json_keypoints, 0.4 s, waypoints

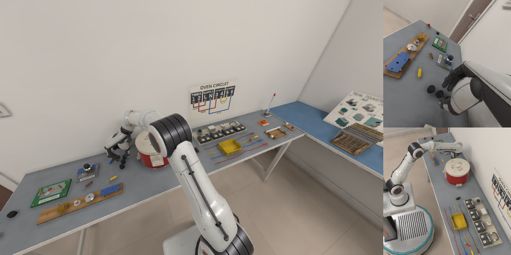R 666 327 48, -1 0 -100, 21 98 -1, 33, tips 21 40 177, 34 93 178, 9 93 178, -14 57 94, -30 55 84. Camera 22 124 682, 73 -30 -61, -38 -92 0
{"arm": {"points": [667.9, 327.9, 168.4, 660.9, 301.7, 48.6, 671.8, 353.1, 48.2], "thumb": [21.2, 39.5, 176.5], "index": [33.9, 93.4, 178.1], "middle": [8.8, 93.3, 178.0], "ring": [-14.0, 57.0, 93.8], "little": [-29.9, 55.0, 84.4]}}

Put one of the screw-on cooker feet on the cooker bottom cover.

{"arm": {"points": [661.2, 331.8, 143.7, 654.2, 305.4, 23.9, 665.1, 356.7, 23.4], "thumb": [21.5, 39.4, 176.3], "index": [34.0, 93.0, 178.2], "middle": [8.8, 93.3, 177.3], "ring": [-14.1, 57.3, 93.7], "little": [-30.0, 55.6, 83.8]}}
